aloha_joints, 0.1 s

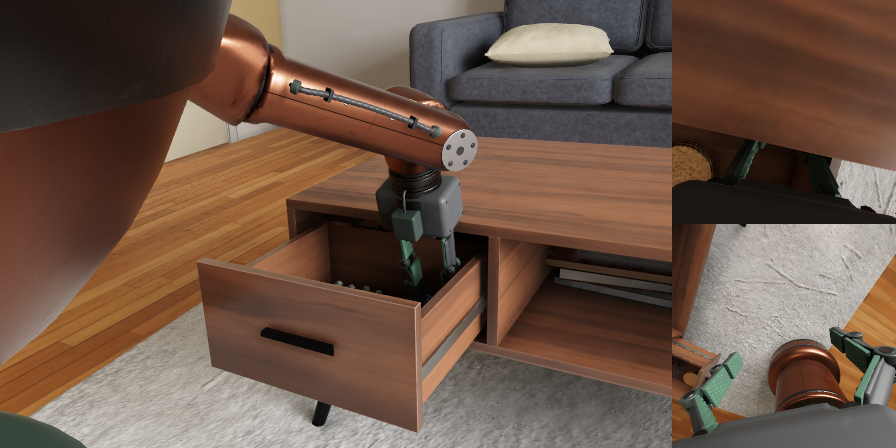R joints 65 29 -65 115 62 -100 91, 509 7 659, 0 0 -100, 0 -100 0, 138. L joints 13 24 9 60 16 -54 32, 471 614 312, 19 19 -96, 71 -71 0, 36. Torso joints 228. Camera 177 -156 713, 19 92 -33, 97 -23 -6
[0.232, 0.413, 0.164, 1.043, 0.273, -0.944, 0.565, 0.26, 1.138, 0.515, -1.132, 2.008, 1.081, -1.745, 1.593, 1.00, 0.228]

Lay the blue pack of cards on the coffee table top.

[0.181, 0.379, 0.164, 1.115, 0.244, -0.961, 0.591, 0.26, 1.139, 0.514, -1.132, 2.008, 1.082, -1.746, 1.593, 1.00, 0.227]
